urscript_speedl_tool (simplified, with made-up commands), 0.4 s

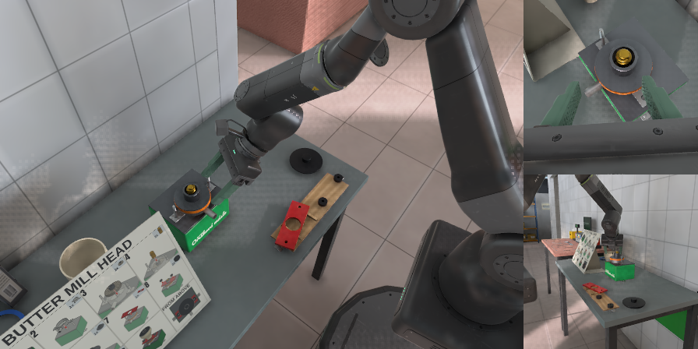R -88 707 529, -62 75 -23, -35 0 94, 70. Base. Camera 868, 2 78 62, 100 -3 0

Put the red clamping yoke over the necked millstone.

speedl(in_tool([-0.116, -0.051, -0.022, 0.28, -0.44, -0.41]), a=5)
rq_move(92)
set_base([0.000, 0.000, 0.000])
